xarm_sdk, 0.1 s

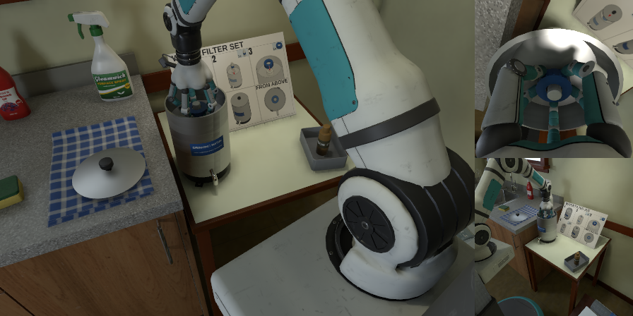R 658 -15 221, 0 0 -100, -55 -84 0, 50, tips 0 -33 146, 32 -9 146, 19 27 146, -20 27 146, -32 -10 146. Base. Camera -35 282 741, 62 -38 -69, -55 -84 -4
arm.set_servo_cartesian([657.7, -15.0, 221.0, 179.9, 0.0, -33.3])
arm.set_gripper_position(271)
arm.move_thumb(0.0, -32.9, 145.6)
arm.move_index(31.5, -9.1, 146.1)
arm.move_middle(18.9, 27.4, 146.0)
arm.move_ring(-19.8, 27.0, 146.2)
arm.move_little(-31.7, -10.0, 145.9)
base.move(0.0, 0.0, 0.0)

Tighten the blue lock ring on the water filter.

arm.set_servo_cartesian([657.8, -14.8, 224.2, 179.8, 0.0, -59.9])
arm.set_gripper_position(191)
arm.move_thumb(0.0, -15.4, 137.6)
arm.move_index(7.5, -0.6, 133.1)
arm.move_middle(4.4, 5.9, 132.9)
arm.move_ring(-4.3, 5.5, 132.7)
arm.move_little(-6.7, -4.5, 132.9)
base.move(-0.1, 0.0, 0.0)
